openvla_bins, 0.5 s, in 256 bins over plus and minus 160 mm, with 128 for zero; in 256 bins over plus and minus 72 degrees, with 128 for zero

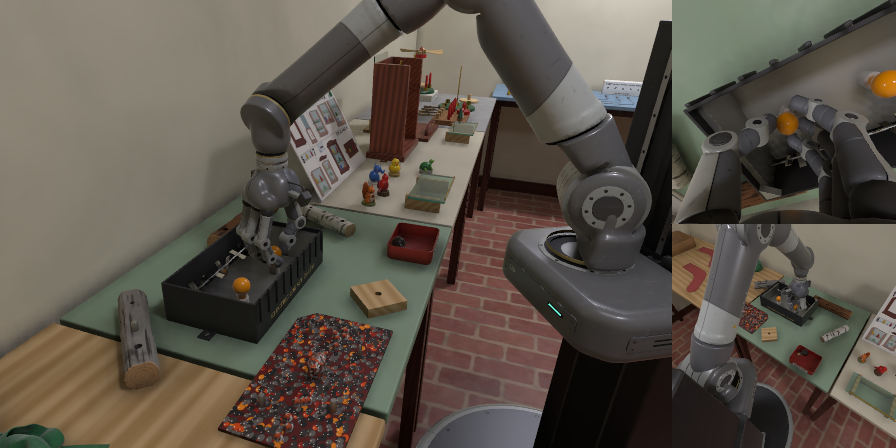R -124 50 993, -2 90 43, -74 28 -62, 25, tips 0 -21 176, 30 16 178, 0 28 177, -30 17 178. Base. Camera 528, 2 -90 -43

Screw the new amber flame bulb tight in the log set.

128 128 128 126 219 172 17 128 128 128 128 128 128 128 128 128 128 128 128 128 128 128
